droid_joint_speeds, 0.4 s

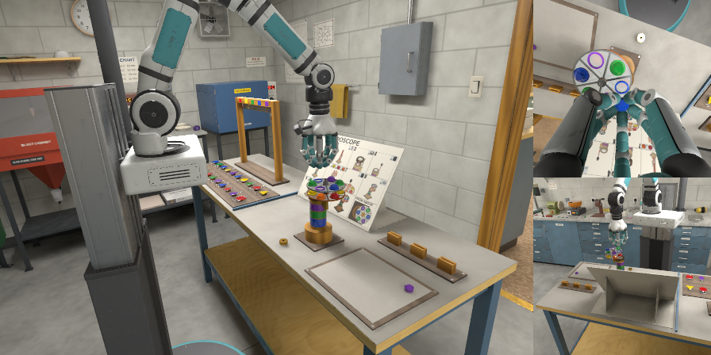R joints 4 18 119 0 44 -69, 511 -27 256, 0 0 -100, 42 91 0, 16, tips 0 -18 147, 17 -6 147, 10 13 146, -8 12 146, -15 -5 146. Torso joints 806. Base. Camera 121 -896 535, 23 92 -32, 96 -26 -6

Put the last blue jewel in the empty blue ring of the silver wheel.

[0.02, 0.15, 0.07, 0.00, -0.21, 0.03, 0.99, 0.000, 0.000, 0.000, 0.000, 0.000, 0.000, 0.000, 0.000, 0.000, 0.000, 0.000, 0.000, 0.000, 0.000, 0.000, 0.000, 0.000, 0.000, 0.000]
